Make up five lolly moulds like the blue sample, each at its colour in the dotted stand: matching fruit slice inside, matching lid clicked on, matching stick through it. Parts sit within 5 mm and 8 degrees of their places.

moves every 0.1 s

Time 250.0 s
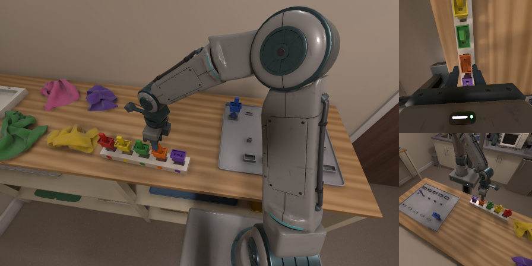C552 R460637345486599501521502598032e532530310

R535481504
R547487506500500501500
R552493506
R553497506500499500500
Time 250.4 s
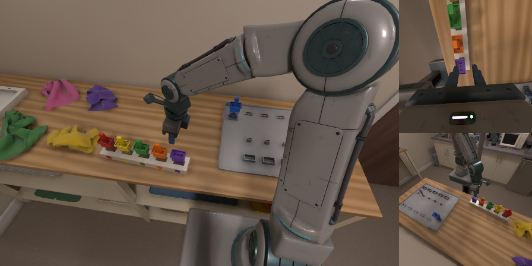C552 R478631347485599501521502598032e543524301

R553498506e526493482
R553499506e524495483
R553500506501500500500e521495483
R552500506e519496484
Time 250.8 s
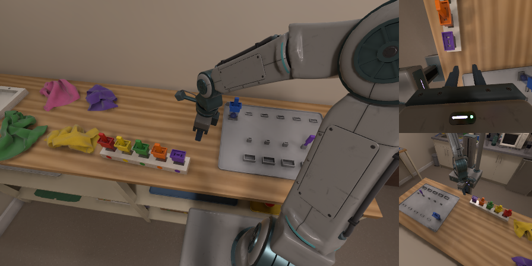C552 R501631350485599501520502598032e553522293

R553500506500499500500e517497485
R553500506e516499487
R553500506500499499500e517500488
R553500506e518501490
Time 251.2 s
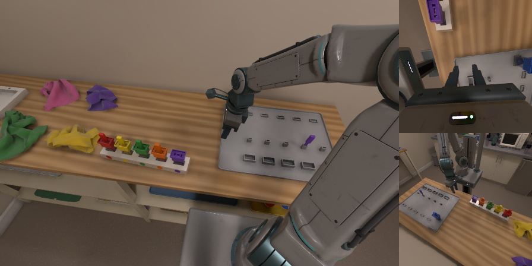C552 R524631352485599501518502598032e561521287

R553500506501500500500
R553500506501500500500
R553500506
R553500507500499499500
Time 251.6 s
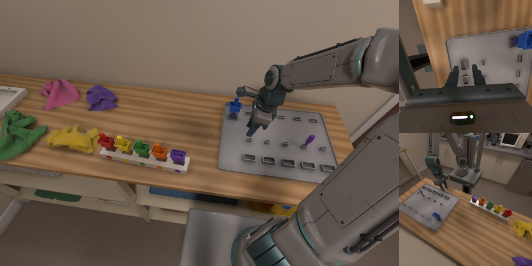C552 R547630355485599502518501598032e569522284

R553501506
R553500506
R553500506
R553501506501499500500
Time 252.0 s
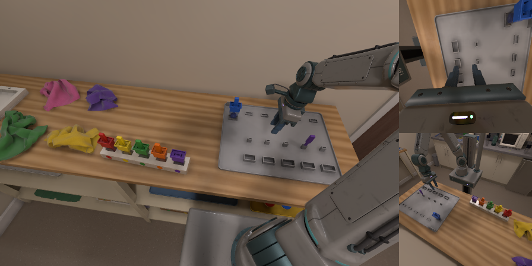C552 R570630358485599502517501598032e579526283

R553501506
R553501506
R553502506500500499500e526516501
R552503506500499499500
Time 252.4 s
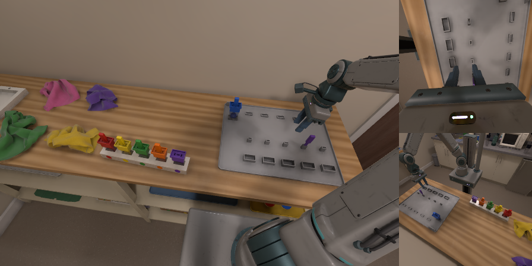C552 R593631360485599502516501599032e590532283

R552505505
R545511505
R536516504
R520519503
